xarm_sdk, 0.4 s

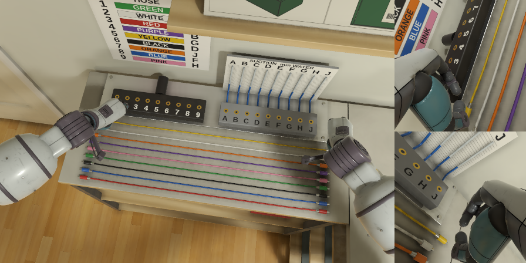R 874 -383 82, 0 -34 -94, 100 0 0, 3, tips 24 41 133, 27 75 135, 9 54 93. L 866 359 34, 20 30 -93, -83 56 0, 3, tips 24 -41 133, 27 -75 135, 8 -54 93. Base. Camera 478 -9 1094, 34 6 -94, 16 -99 -1
right.set_servo_cartesian([874.0, -382.8, 82.3, 179.9, 20.0, 90.0])
right.set_gripper_position(21)
right.move_thumb(24.4, 41.3, 133.2)
right.move_index(26.8, 74.9, 134.7)
right.move_middle(8.7, 54.4, 92.6)
left.set_servo_cartesian([866.0, 358.9, 33.8, -180.0, 21.0, -124.3])
left.set_gripper_position(20)
left.move_thumb(24.4, -41.4, 133.4)
left.move_index(26.7, -74.8, 135.0)
left.move_middle(8.4, -54.3, 92.8)
base.move(0.0, 0.0, 0.0)

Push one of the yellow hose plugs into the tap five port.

right.set_servo_cartesian([874.2, -382.9, 82.9, 179.9, 20.0, 90.0])
right.set_gripper_position(22)
right.move_thumb(24.3, 41.4, 133.2)
right.move_index(26.8, 75.3, 134.9)
right.move_middle(8.6, 54.5, 92.7)
left.set_servo_cartesian([864.5, 357.4, 7.5, -179.7, 21.5, -124.1])
left.set_gripper_position(22)
left.move_thumb(24.2, -40.7, 133.3)
left.move_index(26.8, -75.5, 134.9)
left.move_middle(8.4, -54.4, 92.7)
